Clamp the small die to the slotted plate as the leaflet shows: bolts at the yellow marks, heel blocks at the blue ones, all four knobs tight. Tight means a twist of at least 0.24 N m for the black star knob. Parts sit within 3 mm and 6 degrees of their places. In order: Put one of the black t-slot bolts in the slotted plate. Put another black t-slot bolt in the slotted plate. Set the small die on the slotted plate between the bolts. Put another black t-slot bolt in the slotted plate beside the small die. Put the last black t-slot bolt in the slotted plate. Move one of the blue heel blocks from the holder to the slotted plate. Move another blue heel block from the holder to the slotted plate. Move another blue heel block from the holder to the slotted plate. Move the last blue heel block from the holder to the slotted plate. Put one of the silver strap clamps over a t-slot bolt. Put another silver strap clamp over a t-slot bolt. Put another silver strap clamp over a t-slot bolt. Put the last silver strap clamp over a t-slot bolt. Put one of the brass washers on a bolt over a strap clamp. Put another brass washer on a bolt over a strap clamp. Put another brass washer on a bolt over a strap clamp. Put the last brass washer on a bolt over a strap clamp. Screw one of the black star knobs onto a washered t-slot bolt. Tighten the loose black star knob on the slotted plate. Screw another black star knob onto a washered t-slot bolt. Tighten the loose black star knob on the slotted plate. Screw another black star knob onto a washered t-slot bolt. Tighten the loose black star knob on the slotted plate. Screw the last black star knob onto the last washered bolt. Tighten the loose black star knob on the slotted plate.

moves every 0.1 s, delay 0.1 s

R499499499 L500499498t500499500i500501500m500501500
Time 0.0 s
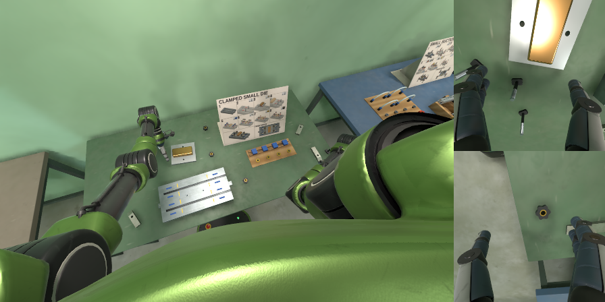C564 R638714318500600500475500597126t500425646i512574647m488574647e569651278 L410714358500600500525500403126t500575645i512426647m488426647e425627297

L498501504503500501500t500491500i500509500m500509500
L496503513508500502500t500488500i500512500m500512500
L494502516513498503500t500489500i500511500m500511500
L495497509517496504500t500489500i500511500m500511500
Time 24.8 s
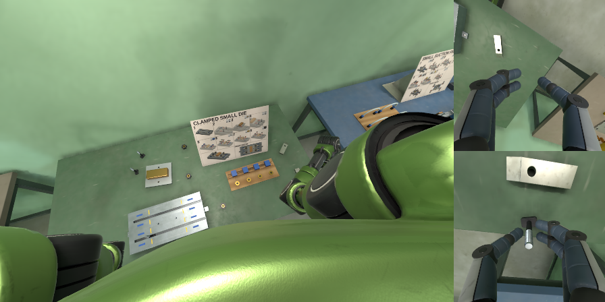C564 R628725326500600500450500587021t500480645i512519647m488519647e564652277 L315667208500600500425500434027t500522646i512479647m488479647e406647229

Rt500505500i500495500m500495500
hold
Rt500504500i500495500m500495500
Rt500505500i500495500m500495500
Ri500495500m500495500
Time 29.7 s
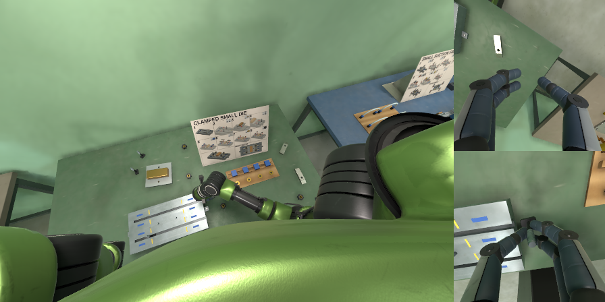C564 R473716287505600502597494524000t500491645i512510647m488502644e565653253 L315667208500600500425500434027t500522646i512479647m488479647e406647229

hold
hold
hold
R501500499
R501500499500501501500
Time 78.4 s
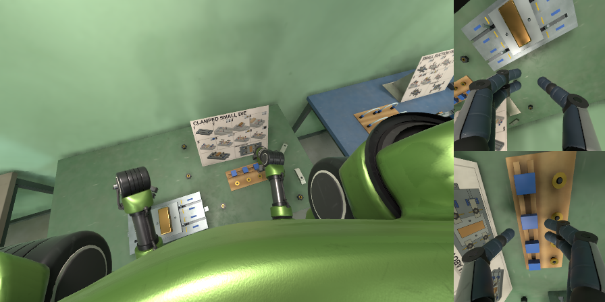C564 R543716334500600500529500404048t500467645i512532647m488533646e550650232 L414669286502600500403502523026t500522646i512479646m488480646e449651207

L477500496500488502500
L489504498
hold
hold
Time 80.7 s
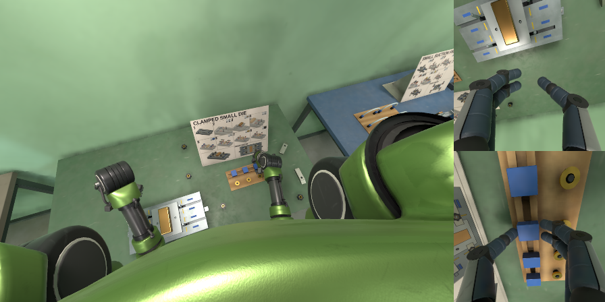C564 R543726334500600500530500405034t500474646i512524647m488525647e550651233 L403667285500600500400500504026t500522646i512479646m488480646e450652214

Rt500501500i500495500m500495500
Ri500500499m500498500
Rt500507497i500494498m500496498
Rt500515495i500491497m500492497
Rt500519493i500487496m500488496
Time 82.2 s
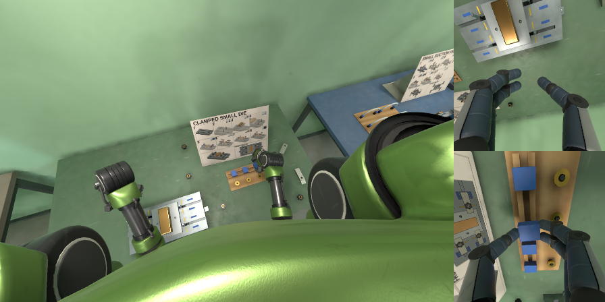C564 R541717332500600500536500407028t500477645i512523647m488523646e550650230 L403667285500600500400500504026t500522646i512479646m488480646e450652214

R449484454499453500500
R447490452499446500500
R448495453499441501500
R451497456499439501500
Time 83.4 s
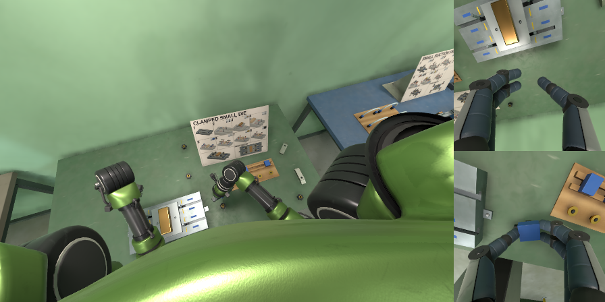C564 R492709289501600501569498573028t500477645i512523647m488523646e568651244 L403667285500600500400500504026t500522646i512479646m488480646e450652214

R444499451499445500500
R444502451499451500500
R447506452498459500500
R452511456498466500500
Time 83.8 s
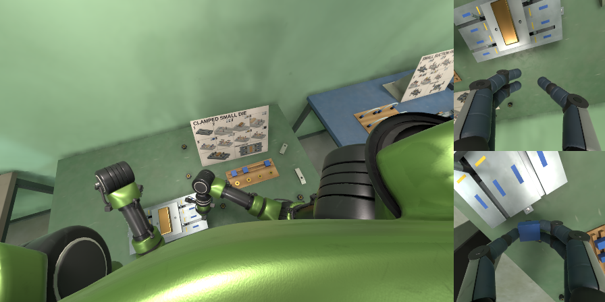C564 R473709273501600502508498600028t500477645i512523647m488523646e554655259 L403667284500600500400500504026t500522646i512479646m488480646e451652214

R465515467498476500500t500515496m500487496
R478517479499484501500
R490513490
hold
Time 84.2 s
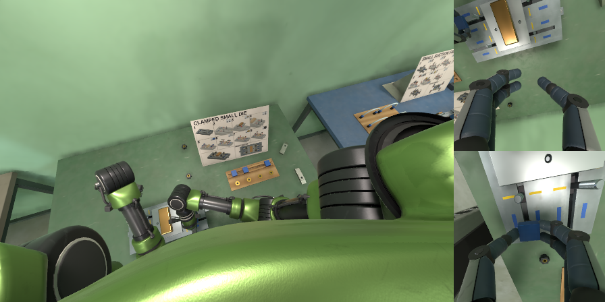C564 R460714260501600501475500597028t500477645i512522647m488523646e540654263 L404667285500600500400500504026t500522646i512479646m488480646e451652214

hold
hold
hold
R501503499501499500500
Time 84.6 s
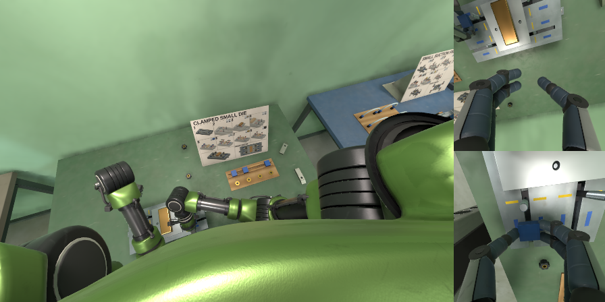C564 R458716260500600500472500596028t500477645i512522647m488522646e538654262 L404667285500600500400500504026t500522646i512479646m488480646e451652214

R502505499502497500500
R502506499
R502505499502499500500
R501506499501500500500
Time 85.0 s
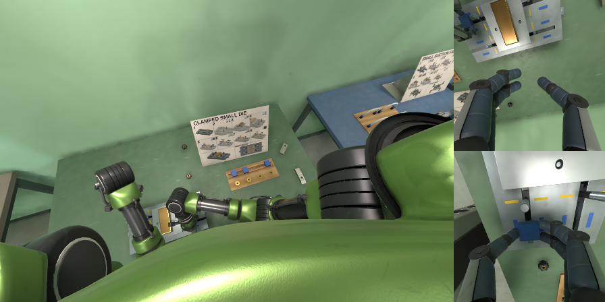C564 R458717259501600502470498595028t500477645i512522647m488522646e538654262 L404667285500600500400500504026t500522646i512479646m488480646e451652214

R501507499
R501506500
R501504500
R501502500
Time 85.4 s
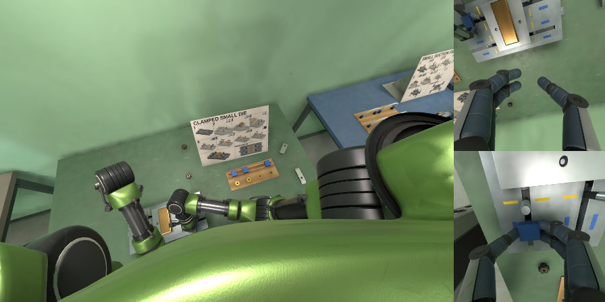C564 R458720259501600503470498595028t500477645i512522647m488522646e538654262 L404667285500600500400500504026t500522646i512479646m488480646e451652214

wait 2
Rt500508498i500493498m500493498
Rt500499500i500499500m500499500
Rt500498500i500501500m500502500
Rt500497500i500503500m500503500
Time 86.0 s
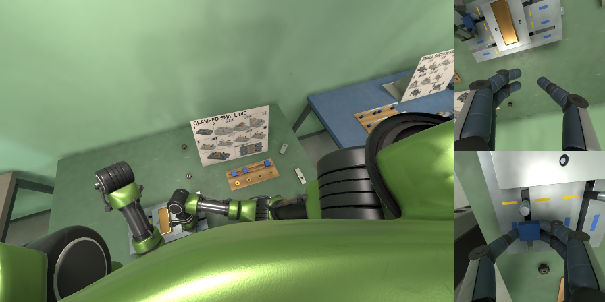C564 R458720260501600503470498595029t500476645i512523647m488523646e538654262 L404667285500600500400500504026t500522646i512479646m488480646e451652214

Rt500496500i500504500m500504500
Rt500494500i500507500m500506500
Rt500493500i500505500
Rt500493500
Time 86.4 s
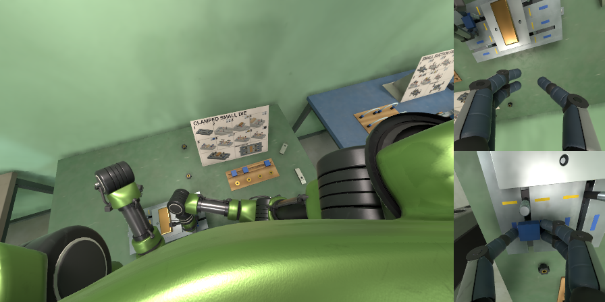C564 R458720260501600503470498595037t500473645i512527647m488527647e538654262 L404667285500600500400500504026t500522646i512479646m488480646e451652214

hold
Rt500496501
hold
hold
Rt500499500
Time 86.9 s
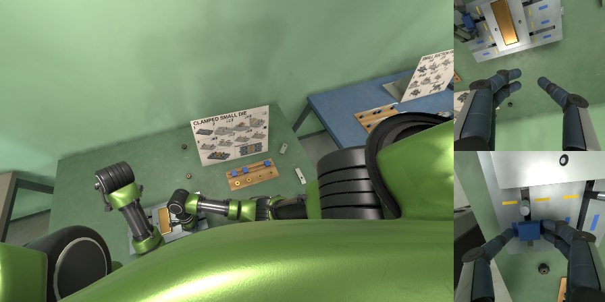C564 R458720260501600502470498595047t500466646i512530647m488530647e538654262 L404667285500600500400500504026t500522646i512479646m488480646e451652214

hold
R501494499t500500501
R501484499t500501500
R504471503500502501500 L507501501500502500500t500508500i500492501m500491501
R512461509500507502500t500502500 L516504505500506500500t500511500i500489501m500488501
R525460521500514502500 L530509510500513500500m500489500
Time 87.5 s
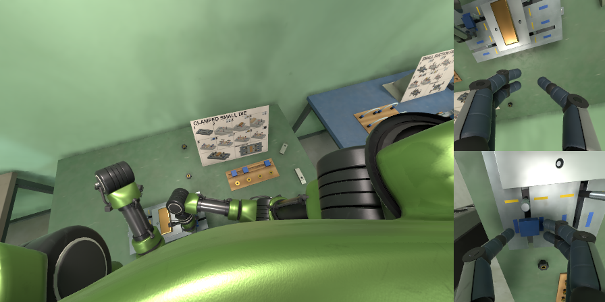C564 R459716260500600503470498595046t500467646i512530647m488530647e539654262 L404667285500600500400500505028t500523646i512478646m488479646e451652214

R540465533500522503500t500501500 L546514516500521500500i500494500
R551474543500528502500 L558518519500526500500
R557480547500532500500 L565521522500530500500
R559486550500536498500 L568522523500531499500
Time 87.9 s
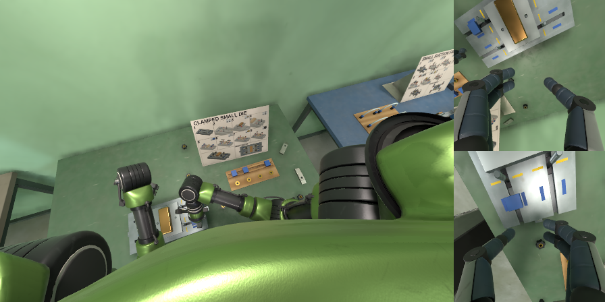C564 R470703270497600502493498600045t500468646i512530647m488530647e552655260 L417671290500600500403500526048t500533646i512468647m488468647e447651208

R558489550499541497500 L568523524500530499500
R558491551499546497500 L568523524501529498500
R558491551499551498500 L568523525501527498500
R559491551500555499500 L569522524500525498500
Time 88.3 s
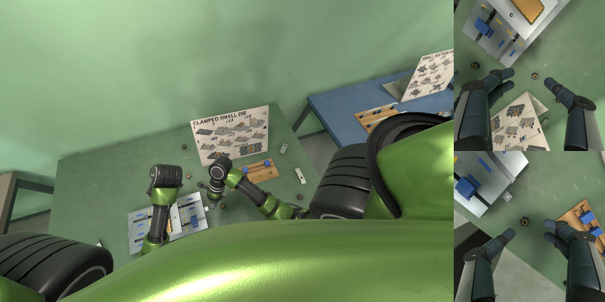C564 R490698288500600501539499592045t500468646i512530647m488530647e563653249 L441679298499600499419500559048t500533646i512468647m488468646e436651209

R559491550501558499500 L569522525500522499500
R559492550501559499500 L569522524500520499500
R559492550502559499500 L569522525501518499500
R559492551502557499500 L568522525501516499500
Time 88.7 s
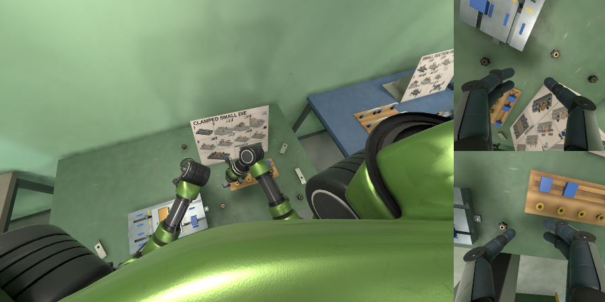C564 R511695305501600499589500546045t500468646i512530647m488530647e560651236 L465688307499600499439500579048t500533646i512468647m488468646e435654220

R559491551502554499500 L568522525501514498500
R559492551501550499500 L568523524500512499500
R560493551501545499500 L568522525500511499500
R559496550501539499500 L568523525500510499500
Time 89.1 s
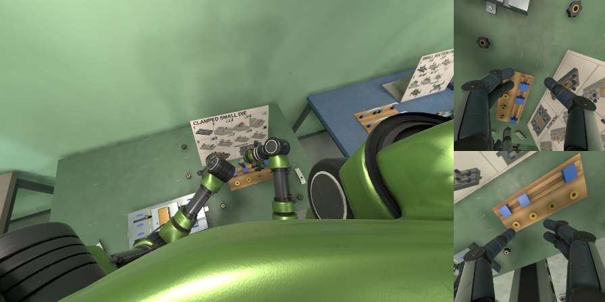C564 R531692323500600499598500482045t500468646i512530647m488530647e549651236 L489696315499600500455500589048t500533646i512468647m488468646e443655234

R557501549501534499500 L568524525500510499500
R547507541501526499500 L565526523500509499500
R533514528501518499500 L560529521501507499500
R519515515501510499500 L548530517501505498500
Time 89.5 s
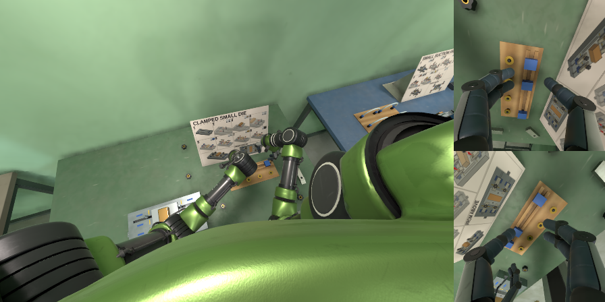C564 R550692340499600499582500442045t500468646i512530647m488530647e546654248 L512705324499600499466500594048t500533646i512468647m488468646e457652247

L532528511501503498500
L516521505
hold
R499499499
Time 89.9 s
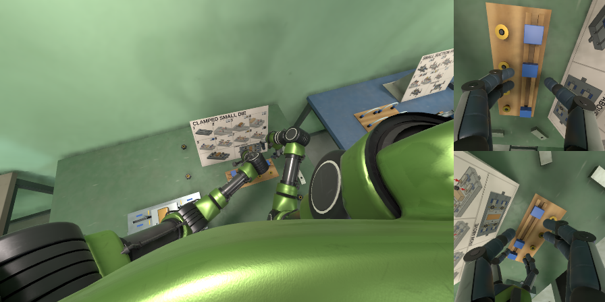C564 R555696344500600500576500435045t500468646i512530647m488530647e546654250 L526715328500600500470500596048t500533646i512468647m488468646e467649254

L500500500
hold
hold
L499510500
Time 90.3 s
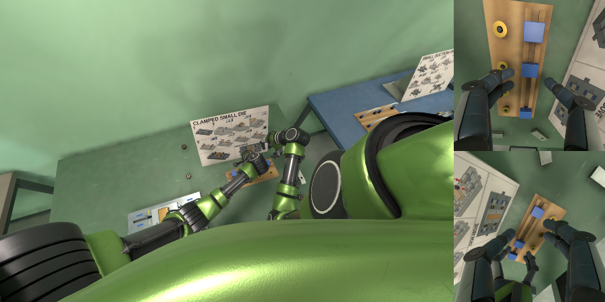C564 R555696344500600500576500435045t500468646i512530647m488530647e546654251 L526716329500600500470500596048t500533646i512468647m488468646e467648255

L498521499t500499500i500501500
L497528499t500495499i500504499m500503500
L498525499t500498500i500502500m500502500
L499516499t500494499i500505499m500505500
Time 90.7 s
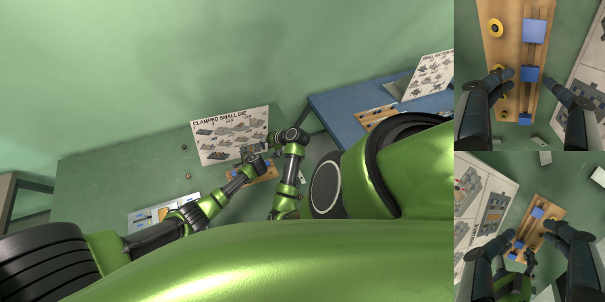C564 R555696344500600500576500435045t500468646i512530647m488530647e546654250 L526722329500600500470500595047t500532646i512469647m488468646e468648256

L499508499t500501500i500499500m500501500
Li500499500
Lt500497500i500504500m500504500
Lm500505500
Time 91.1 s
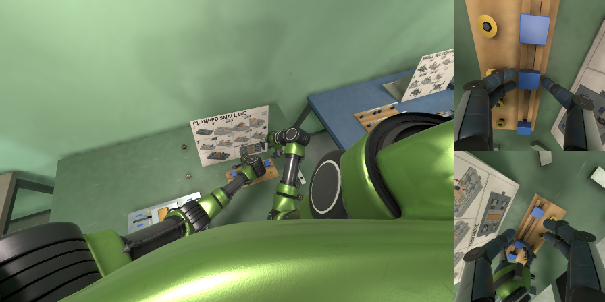C564 R555696344500600500576500435045t500468646i512530647m488530647e546654250 L526726329500600500470500596042t500530645i512471646m488471647e469648256

hold
Lt500496500i500505500m500505500
Lt500496500i500504500m500505500
Lt500496500i500505500m500505500
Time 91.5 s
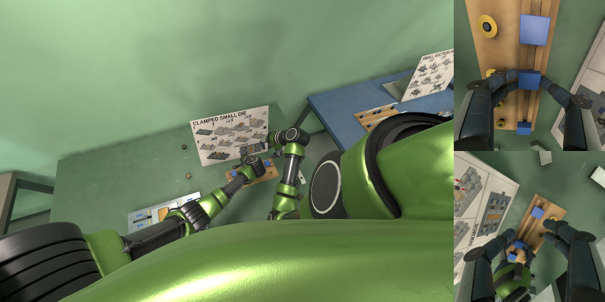C564 R555696344500600500576500435045t500468646i512530647m488530647e546654250 L526726329500600500470500596032t500525645i512476647m488476647e469648257

Lt500497499i500502499m500502499
Lt500491497i500506498m500506498
Lt500485494i500511496m500511496
Li500512496m500512496
Lt500485495i500513496m500513496
hold
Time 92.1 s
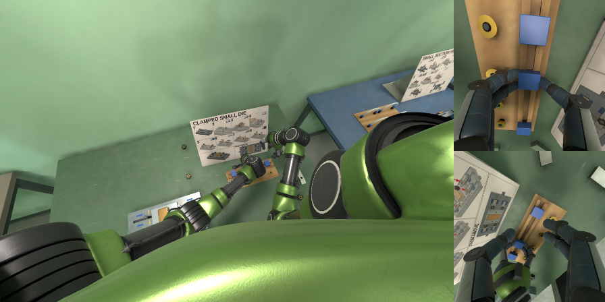C564 R555696344500600500576500435045t500468646i512530647m488530647e546654250 L526726329500600500470500596029t500523644i512477646m488477646e469648256

hold
hold
hold
L499498499
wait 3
L499488498
L497477497
L489466492500501501500
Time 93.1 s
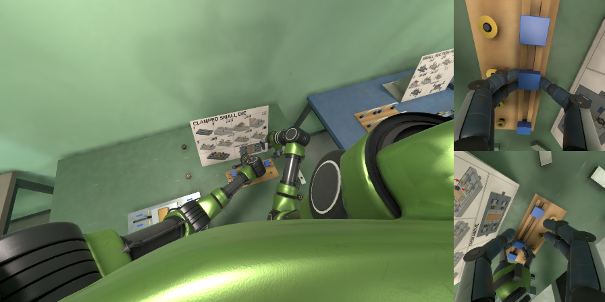C564 R555696344500600500576500435045t500468646i512530647m488530647e546654250 L526726329500600500470500595029t500523644i512477646m488477646e468648256

L478463485500502501500
L462467474500503500500
L448476465500503500500
L438485459500504500500
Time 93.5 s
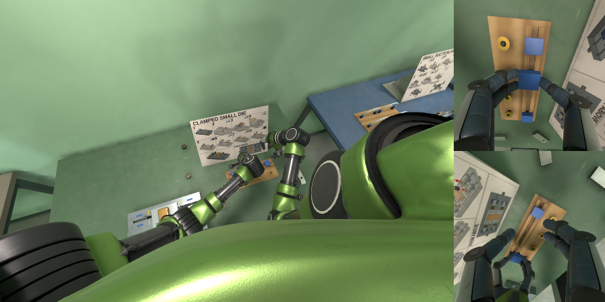C564 R555696344500600500576500435045t500468646i512530647m488530647e546654250 L519714325500600500472500596029t500523644i512477646m488477646e460651249

L435491457500506500500
L435496457500507501500
L435498457500508501500
L436498457499507501500
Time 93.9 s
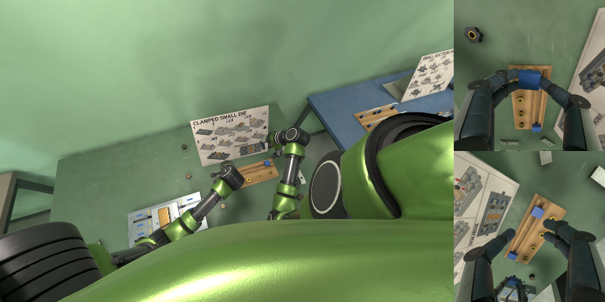C564 R556696344500600500576500435045t500468646i512530647m488530647e547654251 L498710311500600500479500598029t500523644i512477646m488477646e441655231

L436498457
L436499457500501500500
L436500457500497500500
L438504459500492500500
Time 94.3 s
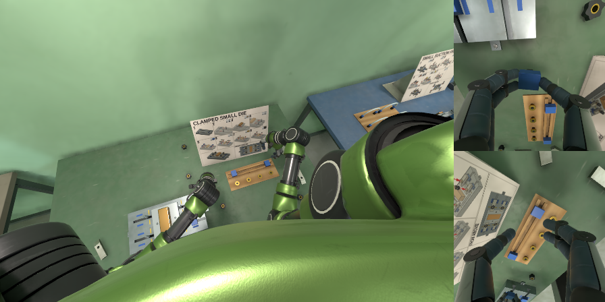C564 R556696344500600500576500435045t500468646i512530647m488530647e547654251 L475709296500600500485500599029t500523644i512477646m488477646e425650210

L444508462500488501500
L458513471500489501500
L473516481500492501500
L487512491
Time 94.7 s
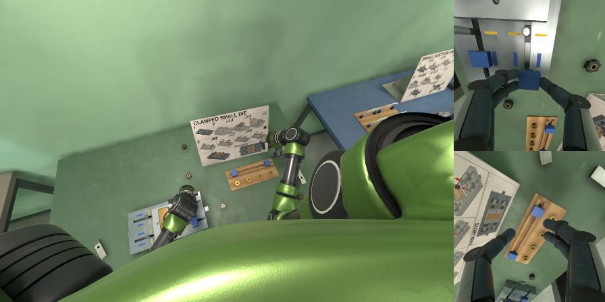C564 R556696345500600500576500435045t500468646i512530647m488530647e547654251 L455712283500600500474500596029t500523644i512477646m488477646e421642191

L495506496500498501500
hold
hold
hold
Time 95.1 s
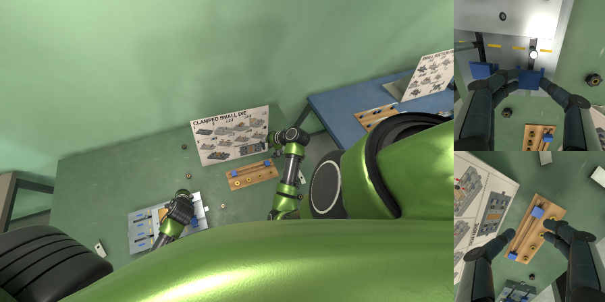C564 R556696344500600500576500435045t500468646i512530647m488530647e547654251 L451715280500600500470500595029t500523644i512477646m488477646e421640188

hold
hold
L501500500
L501500501
hold
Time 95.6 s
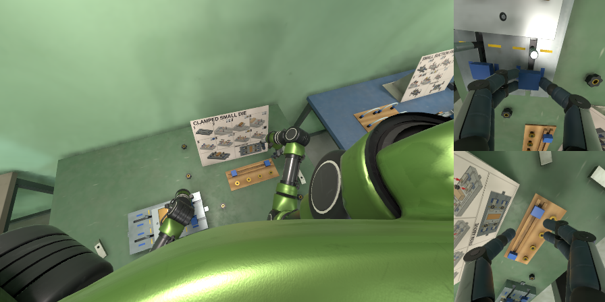C564 R556696344500600500576500435045t500468646i512530647m488530647e547654251 L451715281499600500470500595029t500523644i512477646m488477646e421640188

L500500500
hold
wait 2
L501503500499500499500t500487496
L501507500499500498500
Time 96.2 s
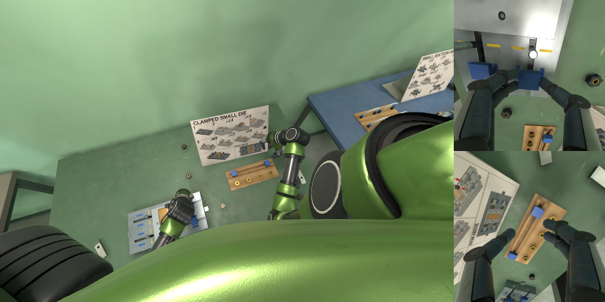C564 R556696344500600500576500435045t500468646i512530647m488530647e547654251 L451715281499600499470500595029t500523644i512477646m488477646e421641188

L501508500
L500507500
L500506500
L500507500
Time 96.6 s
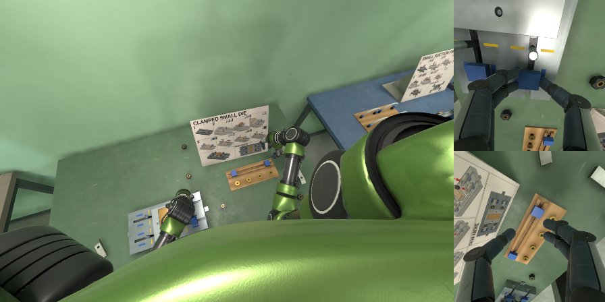C564 R556696344500600500576500435045t500468646i512530647m488530647e547654251 L451718281501600498470502595029t500523644i512477646m488477646e423641188

L500506499
L500505499
hold
hold
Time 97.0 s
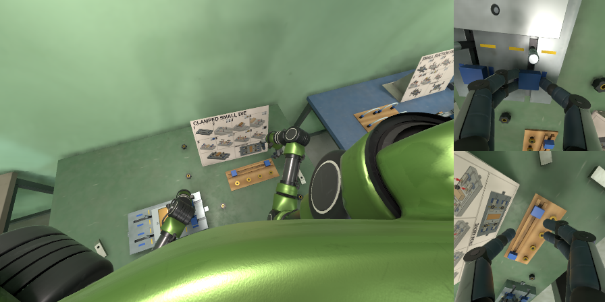C564 R556696344500600500576500435045t500468646i512530647m488530647e547654251 L451721281501600499470502595029t500523644i512477646m488477646e423641189

hold
Lt500493498i500507498m500507498
Lt500499500i500501500m500501500
Lt500502500i500498500m500498500
Lt500503500i500497500m500497500
Lt500503500i500496500m500496500
Lt500505500i500495500m500495500
Lm500495500
Lt500504501i500497500
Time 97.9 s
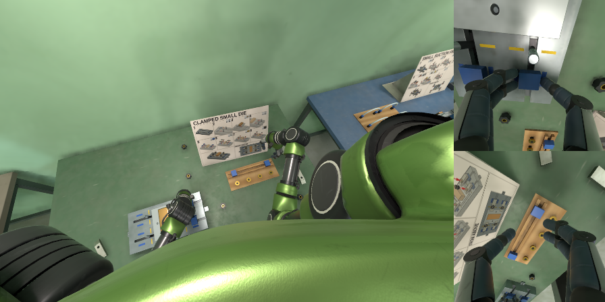C564 R556696344500600500576500435045t500468646i512530647m488530647e547654251 L451721281501600499470502595037t500527645i512473646m488473647e423641189

Lt500503501i500498500
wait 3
Lt500502500
L500500500
L500494500
L500484500
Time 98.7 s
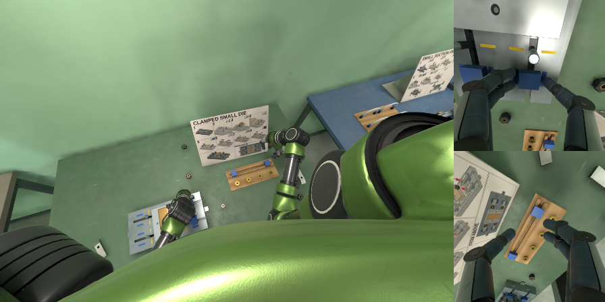C564 R556696344500600500576500435045t500468646i512530647m488530647e547654251 L451720281501600499470502595045t500532645i512470646m488470647e423641189

L504474502500501500500t500502500i500498500m500498500
L511468507499503500500
L524470517500506500500t500501500
L540478529500509500500
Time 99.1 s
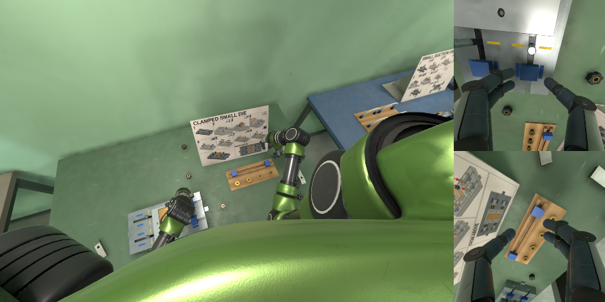C564 R556696344500600500576500435045t500468646i512530647m488530647e547654251 L453713282501600498471502596048t500533645i512469646m488469647e422641189

L552489538500509500500
L559497543
L561502545500501500500
L561504545501497500500
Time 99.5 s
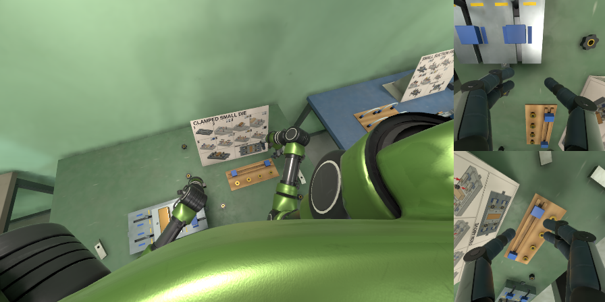C564 R556696344500600500576500435045t500468646i512530647m488530647e547654251 L469708294501600499480502598049t500534645i512468646m488468647e424649206

L561505544501495500500
L561505543501494500500
L559507542501495500500
L556510541501496500500
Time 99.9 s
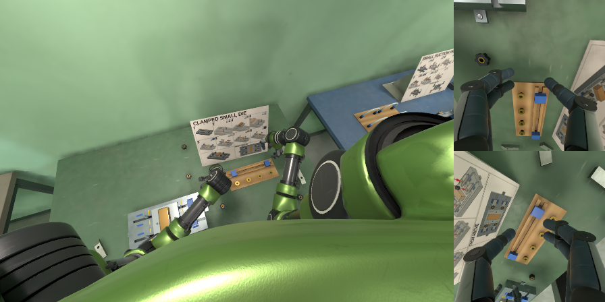C564 R555696344500600500576500435045t500468646i512530647m488530647e546654251 L490710309500600499476501597049t500534645i512468646m488468647e438654228

L546513534
L533516524
L518514512500499500500
L507508504
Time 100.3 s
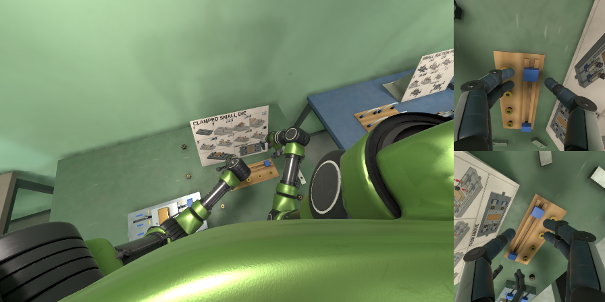C564 R555696344500600500576500435045t500468646i512530647m488530647e546654250 L507714322499600499472500596049t500534645i512468646m488468647e452653243

hold
hold
L499500499
L500500499
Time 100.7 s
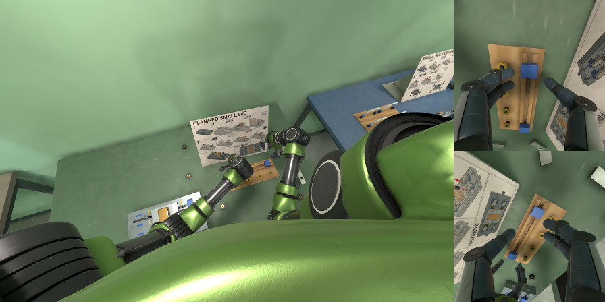C564 R555696344500600500576500435045t500468646i512530647m488530647e546654251 L509716324499600499471500596049t500534645i512468646m488468647e455653246

L500506499
L499516498501499499500
L498524498t500498500i500501500m500501500
L498526498501499499500t500493499i500505499m500505499
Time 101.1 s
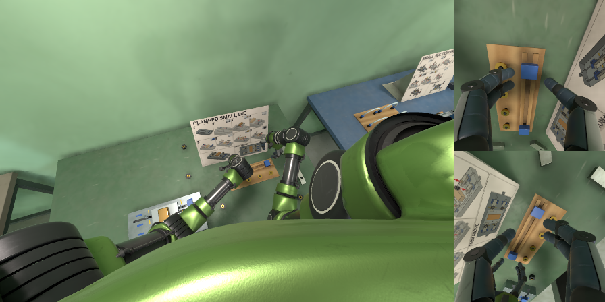C564 R555696344500600500576500435045t500468646i512530647m488530647e546654251 L509719324500600499471500596049t500534645i512468646m488468647e455653246

L499520499t500498500i500502500m500502500
Lt500492498i500507499m500507499
Lt500502501i500499501m500499501
hold
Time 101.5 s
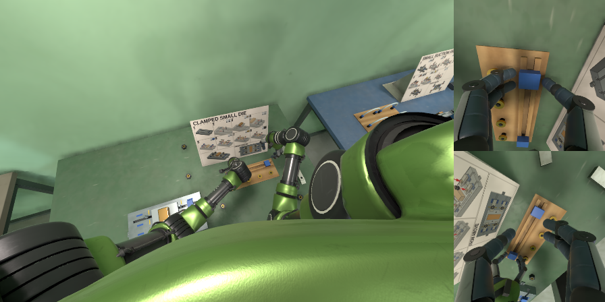C564 R555696344500600500576500435045t500468646i512530647m488530647e546654251 L509726324500600500470500595041t500529645i512471646m488471646e455653246

Lt500497501i500504501m500504501
Li500505500m500505500
Lm500506500
Lt500495500i500506500m500506500
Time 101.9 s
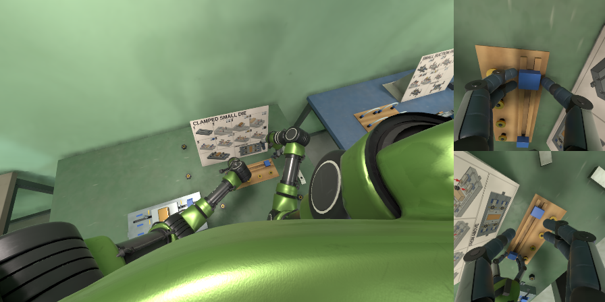C564 R555696344500600500576500435045t500468646i512530647m488530647e546654251 L509726324501600500470500596036t500527646i512474647m488474647e455653246

Lt500495500i500505500m500506500
Lt500499500i500501500m500502500
Lt500493498i500505498m500506498
Lt500487495i500509496m500510496
Lt500483493i500513495m500513495
Lt500484494i500512496
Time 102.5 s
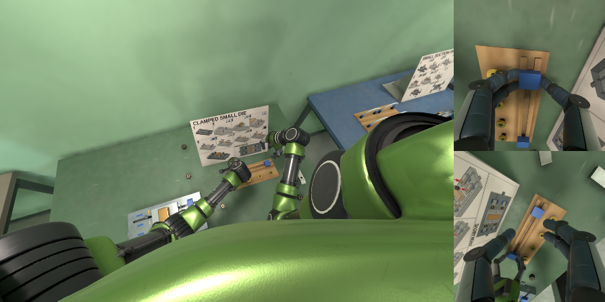C564 R555696344500600500576500435045t500468646i512530647m488530647e546654251 L509726324501600500470500596030t500524645i512477647m488477647e455653246

Li500513497m500514496
hold
Li500513496
hold
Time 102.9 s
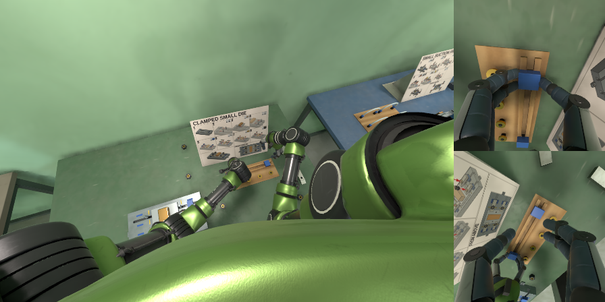C564 R555696344500600500576500435045t500468646i512530647m488530647e546654250 L509726324501600500470500595029t500523645i512477647m488477647e455653246

hold
hold
hold
L499499498
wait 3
L499488499
